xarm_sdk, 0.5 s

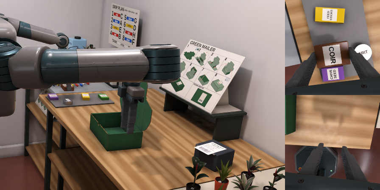R 508 -176 174, 0 0 -100, -8 -100 0, 46. L 569 649 79, 17 -1 -99, -7 -100 0, 79. Base. Camera -158 -1354 721, 50 82 -29, 87 -49 11
right.set_servo_cartesian([508.5, -176.3, 173.9, 179.9, 0.0, -4.6])
right.set_gripper_position(305)
left.set_servo_cartesian([569.0, 648.7, 79.1, -179.8, -9.9, -4.2])
left.set_gripper_position(525)
base.move(0.0, 0.0, 0.0)

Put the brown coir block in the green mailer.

right.set_servo_cartesian([509.0, -176.5, 173.6, 180.0, 0.0, -4.6])
left.set_servo_cartesian([586.4, 520.4, 109.9, -179.9, -9.6, -4.2])
left.set_gripper_position(483)
base.move(0.2, 0.0, 0.0)
